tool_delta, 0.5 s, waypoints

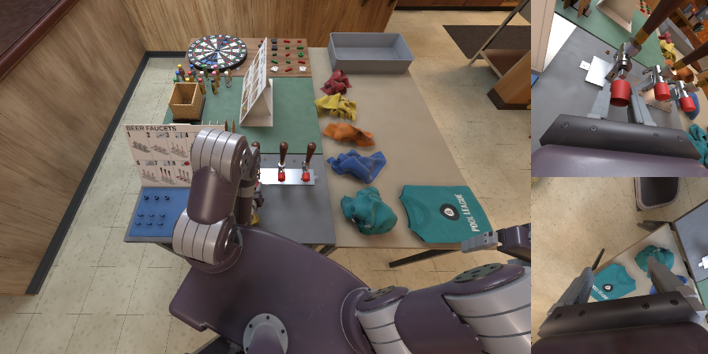R 553 559 97, 0 100 0, -91 0 42, 94. L -41 843 436, 20 46 87, 93 -38 -2, 32. Base. Head 25 60. Camera 919, 0 87 50, 100 0 0

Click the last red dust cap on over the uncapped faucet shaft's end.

R500500500500500500500 L516501527500500500495 B500500500
